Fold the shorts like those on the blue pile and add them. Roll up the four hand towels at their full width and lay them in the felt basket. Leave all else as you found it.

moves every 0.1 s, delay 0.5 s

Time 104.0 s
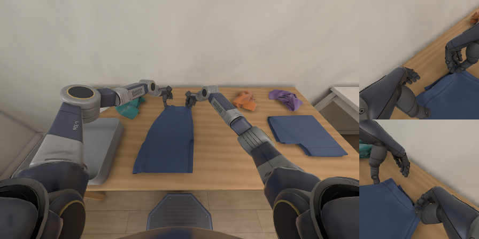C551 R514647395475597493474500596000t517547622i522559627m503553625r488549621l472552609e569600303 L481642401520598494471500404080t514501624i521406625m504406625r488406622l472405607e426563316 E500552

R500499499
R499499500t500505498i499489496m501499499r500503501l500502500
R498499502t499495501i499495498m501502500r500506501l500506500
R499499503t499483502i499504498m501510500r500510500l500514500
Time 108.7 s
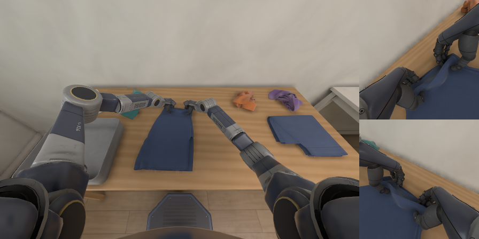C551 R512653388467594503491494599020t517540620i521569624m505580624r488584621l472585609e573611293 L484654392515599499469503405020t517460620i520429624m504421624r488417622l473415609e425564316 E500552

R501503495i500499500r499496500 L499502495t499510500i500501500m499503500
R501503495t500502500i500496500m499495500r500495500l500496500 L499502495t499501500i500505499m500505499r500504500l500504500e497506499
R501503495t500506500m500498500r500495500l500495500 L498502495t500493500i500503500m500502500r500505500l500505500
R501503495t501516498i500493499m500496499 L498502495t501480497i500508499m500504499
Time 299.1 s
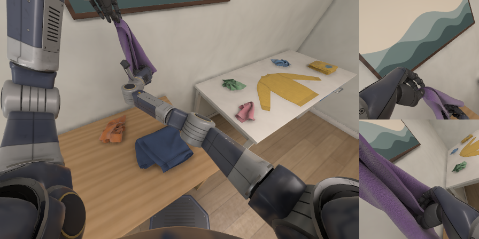C551 R444584405443517581582500558015t515532625i521562625m504562625r487562622l472564610e514581304 L443528389507590543517542411000t519455621i526440626m503443625r487449622l472447609e407552307 E500552

Lt499472484i489520492
Li491521491
Lt503473485i498525489m502511495
Li499526489r500501500l500501500
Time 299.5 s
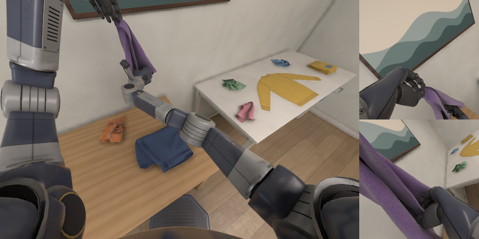C551 R444584405443517580582500558015t515532625i521562625m504562625r487562622l472564610e514581305 L443528389507590543517542411000t521455621i529441626m504444625r487449622l472447609e407552307 E500552

hold
hold
hold
Lt503473484
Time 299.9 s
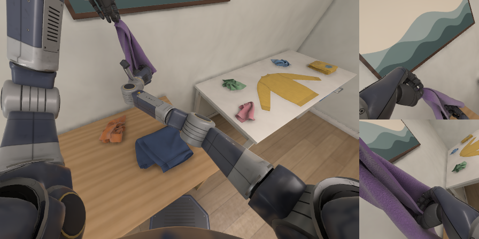C551 R444584405443517581582500558015t515532625i521562625m504562625r487562622l472564610e514581304 L443528389507590544517542411000t516454621i521439627m502444625r487450622l472448609e407552307 E500552

hold
hold
hold
hold
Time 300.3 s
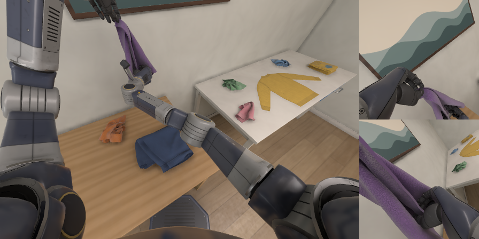C551 R444584405443517581582500558015t515532625i521562625m504562625r487562622l472564610e514581305 L443528389507590544517542411000t517453621i523439627m503444626r487450622l472448609e407552307 E500552

hold
hold
hold
hold
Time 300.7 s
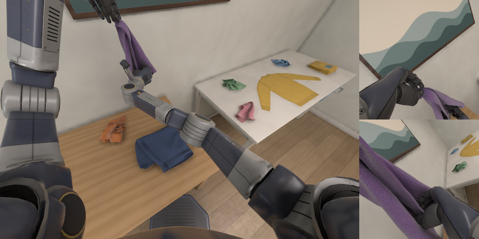C551 R444584405443517581582500558015t515532625i521562625m504562625r487562622l472564610e514581304 L443528389507590543517542411000t517453621i523439627m503444626r487450622l472448609e407552307 E500552

hold
R502498498
R503493497
R503488497
R503491497
R502496498
hold
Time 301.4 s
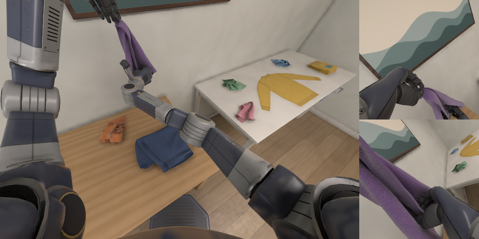C551 R444584405443517581582500558015t515532625i521562625m504562625r487562622l472564610e514581304 L443528389507590544517542411000t517453621i523439627m503444626r487450622l472448609e407552307 E500552

Rt500503500i500497500m500497500r500497500l500497500
Rt501506498i500498499m500498499r500495500l500495500
Rt502517494i500493497m500496498r500495500
Rt503525490i499488496m500493497r500496500l501496500
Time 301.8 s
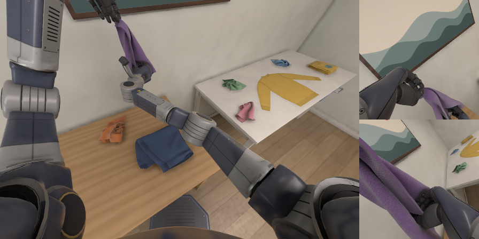C551 R445581404443518581582500558015t515532625i521562625m504562625r487562622l472564610e515581305 L443528389507590544517542411000t517453621i523439627m503444626r487450622l472448609e407552307 E500552

Rt503524490i499488496
Rt503526487i499485495m500493498
Rt504526486i499483493r500499500
Rt504526485i499482493m501494498r500498500l500498500
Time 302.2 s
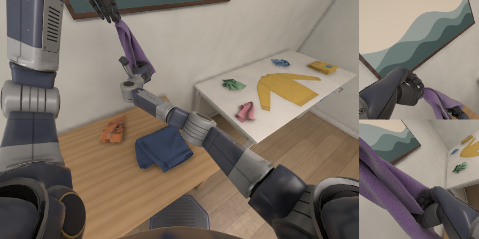C551 R444581405443517581582500558009t515536624i521560625m504560625r487559622l472560610e515581305 L443528389507590543517542411000t517453621i523439627m503444626r487450622l472448609e407552307 E500552

Rt504526485i499481492m501493497
Rt504527485r500498500
Rl500499500
Rr500499500
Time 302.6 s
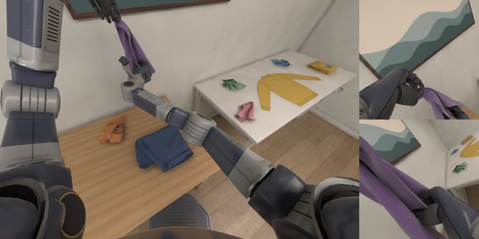C551 R445581405443517581582500558000t516545621i521559625m504555623r487556622l473558610e515581305 L443528389507590543517542411000t517453621i523439627m503444626r487450622l472448609e407552307 E500552

Ri500480492l500499500
hold
hold
Rr500499500
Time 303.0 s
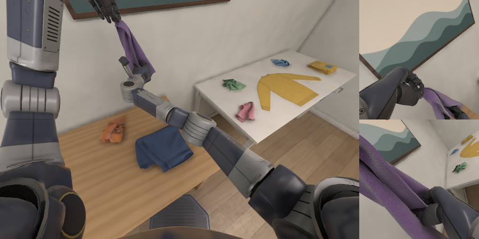C551 R445581405443517581582500558000t515545621i520559625m504555623r487554622l473556610e515581305 L443528389507590543517542411000t517453621i523439627m503444626r487450622l472448609e407552307 E500552

Rm500492497
hold
hold
Rt505528484i500480492l500499500
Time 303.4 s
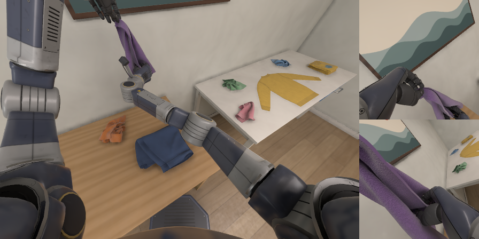C551 R445581405443517581582500558000t515545621i520559625m504555624r487553622l473555610e515581305 L443528389507590543517542411000t517453621i523439627m503444626r487450622l472448609e407552307 E500552

hold
hold
Ri499480491r500499500
hold
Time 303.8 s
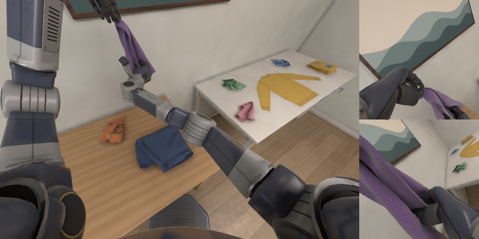C551 R445581405443517581582500558000t515545622i520559625m504554624r487552622l473555610e515581305 L443528389507590543517542411000t517453621i523439627m503444626r487450622l472448609e407552307 E500552

Rt505529484
hold
hold
hold
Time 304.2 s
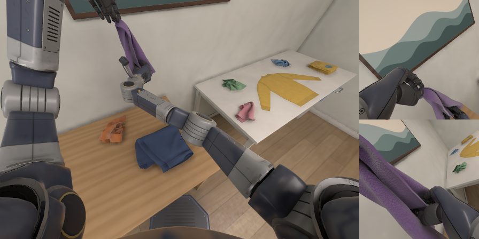C551 R445581405443517581582500558000t515545622i520558625m504554624r487552622l473554610e515581305 L443528389507590544517542411000t517453621i523439627m503444626r487450622l472448609e407552307 E500552

Ri504479492
hold
Rm501492496l500499500
Rm501491496r500499500
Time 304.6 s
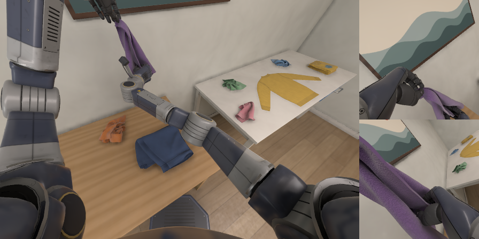C551 R445581405443517581582500558000t513545622i516558625m503553624r487551622l473554610e515581305 L443528389507590543517542411000t517453621i523439627m503444626r487450622l472448609e407552307 E500552

Ri490484493
Rl500499500
hold
Ri493482492
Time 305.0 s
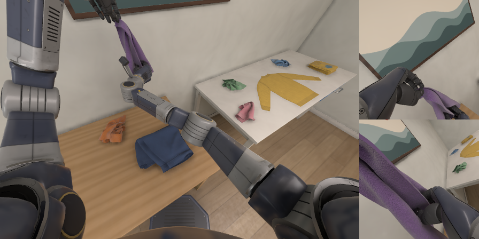C551 R445581405443517581582500558000t517548621i530555625m504554624r487551622l473554610e515581305 L443528389507590544517542411000t517453621i523439627m503444626r487450622l472448609e407552307 E500552

Ri494481491
hold
hold
hold
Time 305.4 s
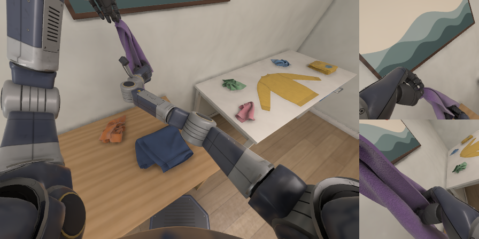C551 R445581405443517581582500558000t515549621i526556625m504554624r487550622l472553610e515581305 L443528389507590544517542411000t517454621i523439627m503444626r487450622l472448609e407552307 E500552

hold
hold
hold
hold
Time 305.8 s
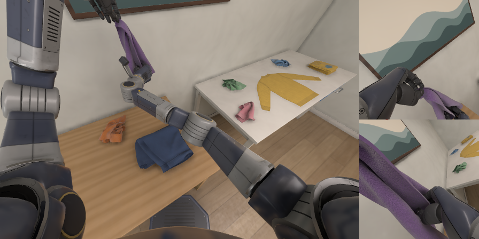C551 R445581405443518581582500558000t514549620i519557626m503554624r487550622l472552610e515581305 L443528389507590543517542411000t517454621i523439627m503444626r487450622l472448609e407552307 E500552

hold
hold
hold
hold
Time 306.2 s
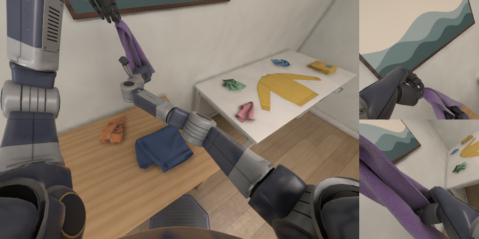C551 R445581405443518581582500558000t514549620i519557626m503554624r487550622l472552610e515580305 L443528389507590543517542411000t517454621i523439627m503444626r487450622l472448609e407552307 E500552

hold
hold
hold
hold
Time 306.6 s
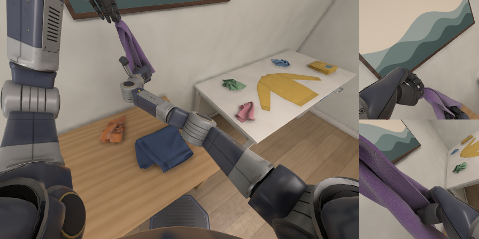C551 R445581405443518581582500558000t514549620i519557626m503554624r487550622l472552610e515580305 L443528389507590543517542411000t517454621i523439627m503444626r487450622l472448609e407552307 E500552

hold
hold
hold
hold
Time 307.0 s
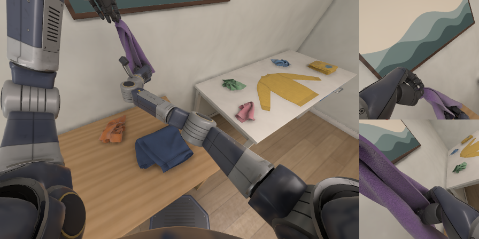C551 R445581405443518581582500558000t514549620i519557626m503554624r487550622l472552610e515580305 L443528389507590544517542411000t517454621i523439627m503444626r487450622l472448609e407552307 E500552

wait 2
R515498495500498494500 L501500495501501500500
R528496491500496488500 L501501491502502500500
R535496490499495487500 L501501490502502500500
R534495490499495487500 L502501491502502500500
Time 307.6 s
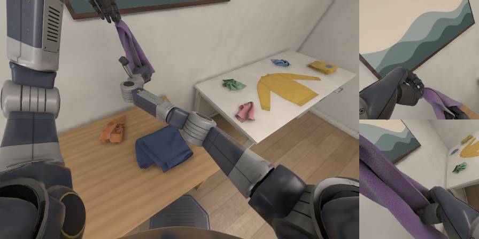C551 R445581405443518581582500558000t514549620i519557626m503554624r487550622l472552610e515580305 L443528389507590544517542411000t517454621i523439627m503444626r487450622l472448609e407552307 E500552

R532493489500495486500e537510507 L500502491502502499500e492507495
R530490488500495485500 L499502491502502499500
R529489488499495486500 L499502491501502500500
R529488488499495486500i500479490 L500502491501502500500
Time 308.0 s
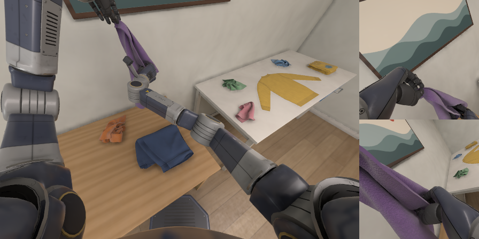C551 R450580403443523579580493560000t514549620i519557626m503554624r487550622l472552610e523586307 L443528388508589545516543411000t518454621i523439627m503444626r487450622l472448609e406554307 E500552

R529486488499495486500 L500501491502502499500
R527483487499495486500 L500501490502503499500
R525482486499495486500i492480491e526492504 L500502490502503500500
R524481485500495486500i490482492e526489504 L500502491502502500500
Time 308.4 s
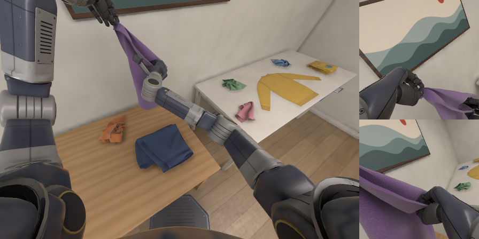C551 R465577398444537574571476566000t514549620i519557626m503553624r487550622l472552610e539591310 L442529384510588547513546412000t518454621i523439627m503444626r487450622l472448609e402557304 E500552

R523479485500495487500e522487504 L500501491502502499500
R521477485499495487500t503524486 L500502491502502499500
R519476485499495486500 L500502491502502500500
R518475484499495486500 L500502491502502500500
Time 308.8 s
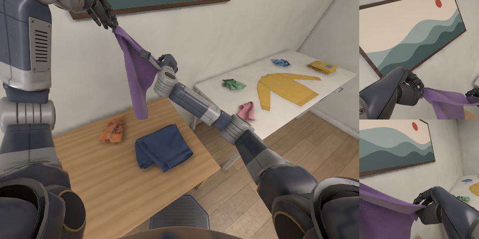C551 R477572392448550569559464572000t517550620i530555625m504554624r487550622l472552610e551592311 L441531381513586549510548413000t518453621i523439627m503444626r487450622l472448609e400560303 E500552

R516474483499495486500 L500501491502502500500
R513473483499496486500e511474506 L500501491502502500500
R511472483499496487500i493480491e509471506 L500502491502502499500
R511471483499495487500 L500502491501502499500
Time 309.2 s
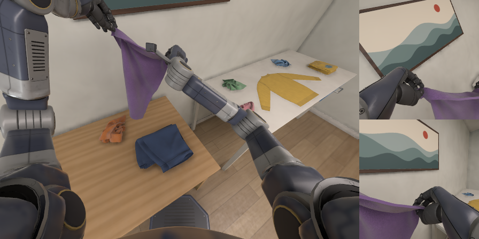C551 R486563386454561565545453576000t516551620i527557626m504554624r487550622l472552610e561587313 L441532377515585551508551414000t518453621i523439627m503444626r487450622l472448609e398564301 E500552

R508471482499495486500 L500502491501503500500
R505470482499495486500 L500502491502503500500
R503470482499495486500 L499501490502502499500
R502472483499496487500e499468501 L499501491502502499500
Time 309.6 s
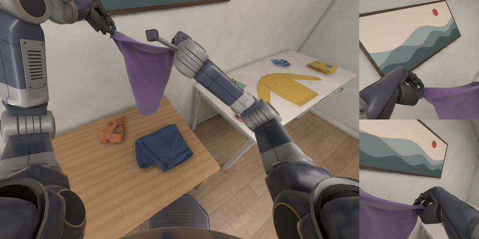C551 R493552379464571561529446579000t516551620i527557626m504554624r487550622l472552610e567577315 L440533374516583554506553416000t518453621i523438627m503444626r487450622l472448609e396568299 E500552

R502482489499497493500 L500501494
R502494496500499498500
R502500499
hold
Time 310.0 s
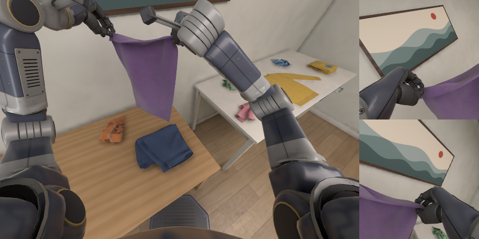C551 R496540372475578557511443582000t516551620i527557626m504554624r487550622l472552610e569564317 L440534371519581555503555417000t518453621i523438627m503444625r487450622l472448609e395571297 E500552

hold
hold
hold
R500500499 L501499497
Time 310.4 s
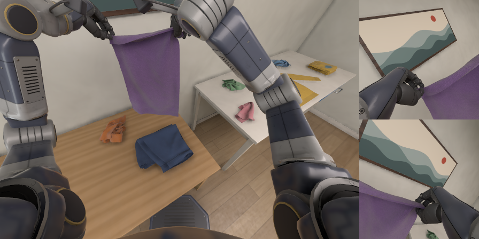C551 R497535368481581556503443582000t516551620i527557626m504554624r487550622l472552610e569556317 L440535369520580556502557418000t518453621i523438627m503444625r487450622l472448609e394574296 E500552

R501500499
hold
hold
hold
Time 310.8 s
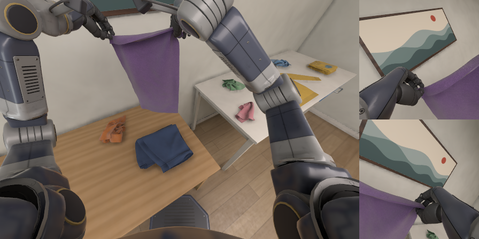C551 R497535368481581556503443582000t516551620i527557626m504554624r487550622l472552610e568556317 L440535369520581556502556417000t518453621i523438627m503444625r487450622l472448609e394574295 E500552

hold
hold
hold
hold
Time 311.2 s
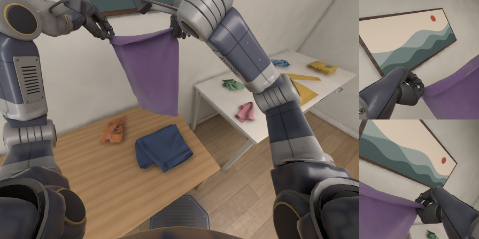C551 R497535368481580556503443582000t516551620i527557626m504554624r487550622l472552610e568556317 L440535369520581556502556417000t518453621i523438627m503444625r487450622l472448609e394574295 E500552

hold
hold
hold
hold
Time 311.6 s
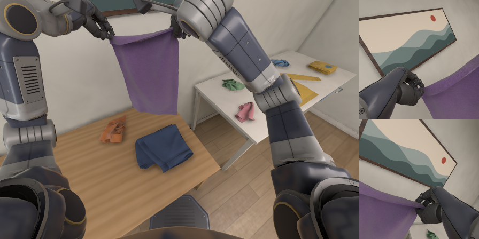C551 R497535368481580556503443582000t516551620i527557626m504554624r487550622l472552610e568556317 L440535369520581556502556417000t518453621i523438627m503444625r487450622l472448609e394574295 E500552

hold
hold
hold
hold
